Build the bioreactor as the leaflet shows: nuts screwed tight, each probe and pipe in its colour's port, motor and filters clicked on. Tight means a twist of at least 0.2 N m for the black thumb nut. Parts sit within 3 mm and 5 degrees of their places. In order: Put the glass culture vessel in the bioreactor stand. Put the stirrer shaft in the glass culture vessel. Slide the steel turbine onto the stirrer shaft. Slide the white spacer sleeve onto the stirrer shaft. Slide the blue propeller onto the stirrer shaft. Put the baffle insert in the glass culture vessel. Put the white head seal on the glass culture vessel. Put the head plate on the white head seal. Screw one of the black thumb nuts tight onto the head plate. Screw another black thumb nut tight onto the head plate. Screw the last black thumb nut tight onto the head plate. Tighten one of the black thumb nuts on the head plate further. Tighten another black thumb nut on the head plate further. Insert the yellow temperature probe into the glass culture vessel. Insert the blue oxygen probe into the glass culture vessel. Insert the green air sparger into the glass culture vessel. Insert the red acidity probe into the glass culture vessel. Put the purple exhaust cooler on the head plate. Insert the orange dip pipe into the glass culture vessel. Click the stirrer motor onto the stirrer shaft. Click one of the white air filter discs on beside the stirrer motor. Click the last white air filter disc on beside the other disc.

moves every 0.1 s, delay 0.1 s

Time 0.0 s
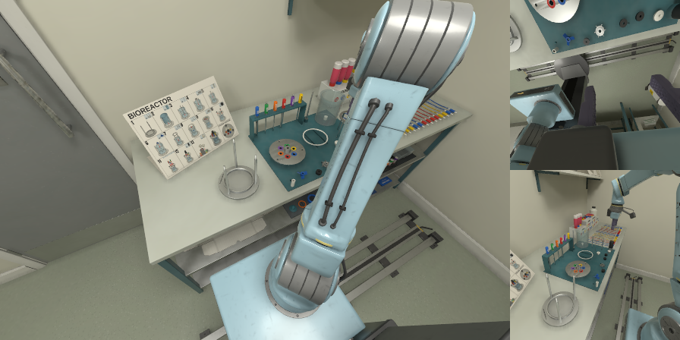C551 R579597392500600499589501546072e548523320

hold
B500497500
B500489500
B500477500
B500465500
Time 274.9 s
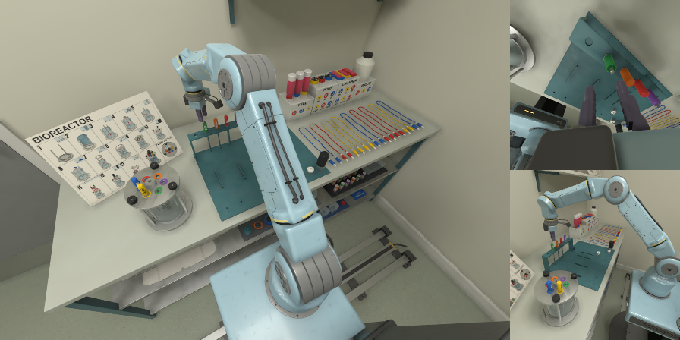C551 R449621414500600499521501598028e497549350

R502500503500500500500
hold
hold
R499500500
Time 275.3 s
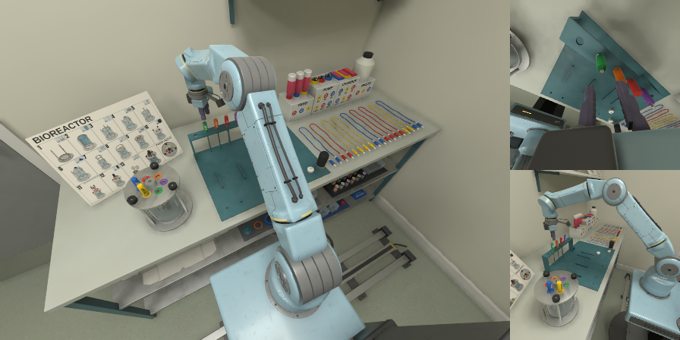C551 R450621416500600500522500598028e497551352

hold
hold
hold
R495508501
R490516503
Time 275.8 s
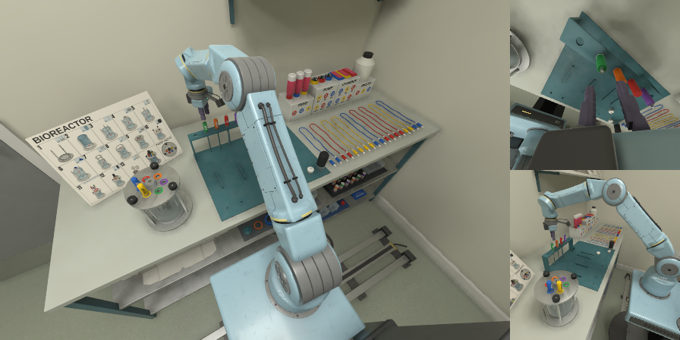C551 R450621417500600500522500598028e497551352

R491520503
R496519501
R499519500
R500520501
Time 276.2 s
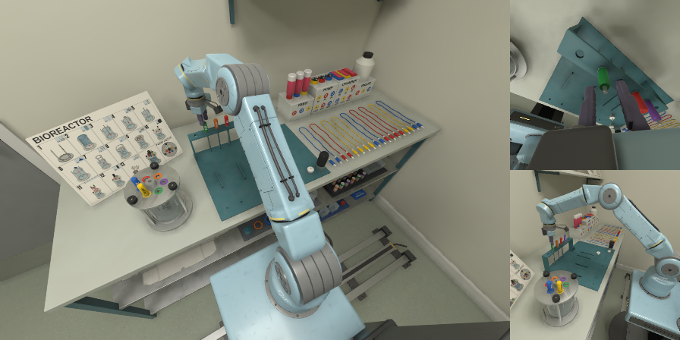C551 R447630417500600500522500598028e494555355

R501515503
R501508504
R500502503
hold
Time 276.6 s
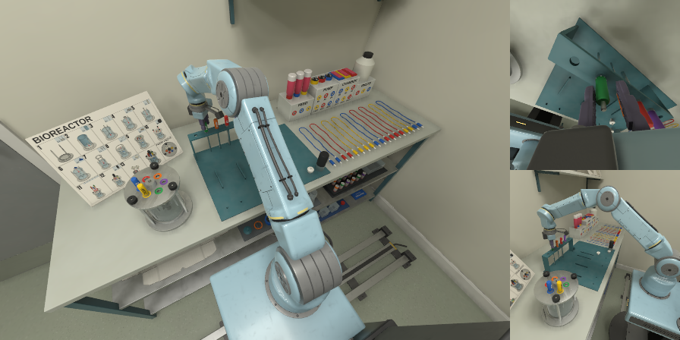C551 R447636418500600500522500598028e494558356

hold
R500500500500500500472
hold
hold
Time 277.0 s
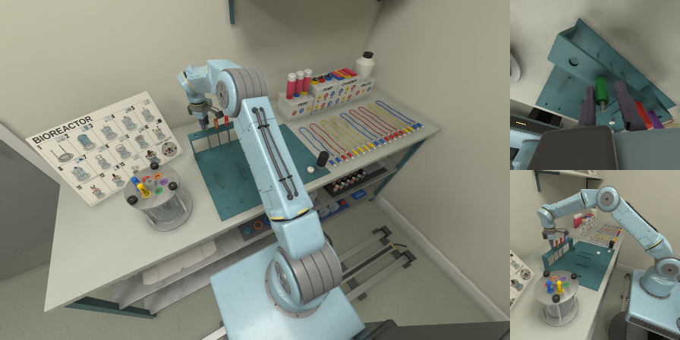C551 R447635419500600500522500598022e494558357

hold
hold
hold
hold
